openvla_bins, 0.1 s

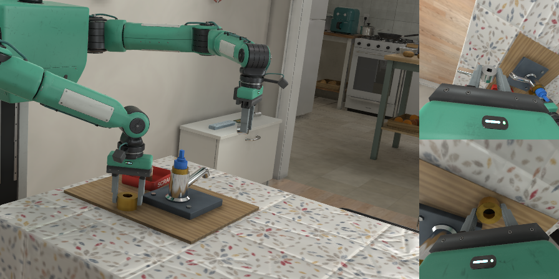R -214 155 1503, -10 96 26, -99 -10 -1, 54. L 107 -37 1688, -10 96 27, -35 22 -91, 33. Base. Camera 595, 10 -96 -26

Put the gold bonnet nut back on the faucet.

128 125 127 128 128 128 102 128 128 128 128 128 128 0 128 128 128
